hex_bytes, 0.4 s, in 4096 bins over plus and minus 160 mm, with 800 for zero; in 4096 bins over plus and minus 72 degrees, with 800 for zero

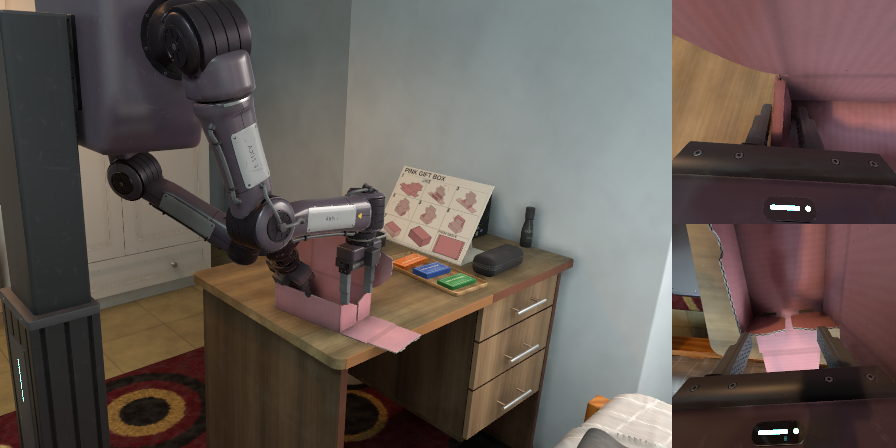R 70 527 1212, 0 100 0, 61 0 79, 79. L -63 586 1359, 25 78 58, 78 19 -60, 29. Base. Camera 610, 1 29 96, 100 -4 0

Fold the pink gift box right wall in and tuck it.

6487977CA7D48299B2A53800800800800800800BBF800800800
